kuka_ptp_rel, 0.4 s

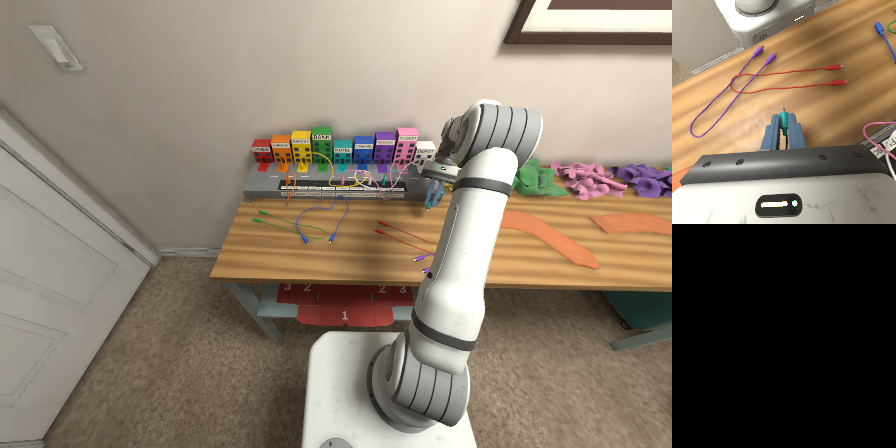R joints 19 42 77 4 102 8, 530 -143 75, -60 27 -75, 44 90 -3, 11. Torso joints 350. Base. Camera 2 151 578, 65 1 -76, 2 -100 0

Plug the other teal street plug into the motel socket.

PTP_REL {A1 -10.47, A2 -10.99, A3 6.34, A4 -1.81, A5 -19.93, A6 14.20}
GRIP(0.0)
